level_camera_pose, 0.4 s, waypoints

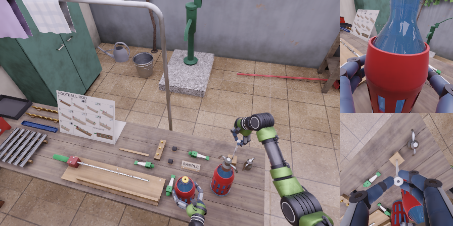R 301 971 624, 0 100 -1, 62 0 -79, 7, tips 0 -12 144, 12 12 146, -12 12 146. L 18 1067 414, -39 17 91, 92 0 40, 94, tips 0 56 145, 12 -56 146, -12 -56 146. Base. Camera 1217, -4 76 65, 100 5 0
R575743406500600499562500421007t500500500i500500500m500500500 L504767353461517591592500540094t500500500i500500500m500500500 B500500500

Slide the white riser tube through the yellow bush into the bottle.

R570714405500600500564500424000t500513494i500489495m500488495 L504767353461517591592500539079t500462496i500531499m500530498
